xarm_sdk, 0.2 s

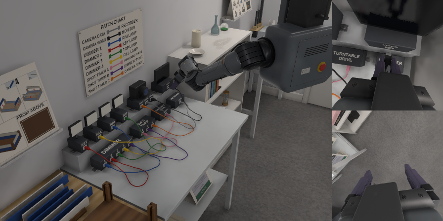R 448 -489 176, 0 0 -100, 0 -100 0, 94. L 707 232 137, 48 27 -84, 50 -87 0, 20. Base. Camera -1008 1194 1126, 76 -40 -51, -47 -88 0
right.set_servo_cartesian([448.5, -489.4, 175.9, -180.0, 0.0, 0.0])
right.set_gripper_position(850)
left.set_servo_cartesian([707.2, 231.8, 136.7, -180.0, -33.3, 29.9])
left.set_gripper_position(180)
base.move(0.0, 0.0, 0.0)

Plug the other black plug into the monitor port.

left.set_servo_cartesian([713.3, 236.6, 135.8, -179.8, -32.6, 30.3])
left.set_gripper_position(4)
base.move(-0.1, 0.0, 0.0)
